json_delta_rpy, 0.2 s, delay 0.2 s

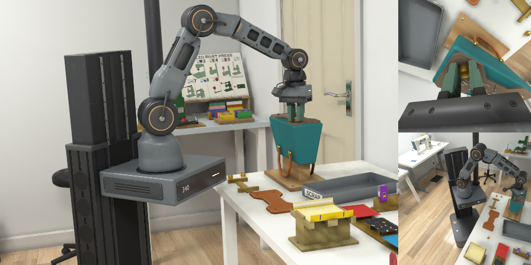R 369 339 240, 0 1 -100, -100 1 0, 17. Base. Camera 1114 -1377 543, -54 82 -18, 84 54 -6

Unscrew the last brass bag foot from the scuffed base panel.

{"arm": {"rotation": {"roll": -0.1, "pitch": 0.2, "yaw": 25.4}, "grip": 0.00}}
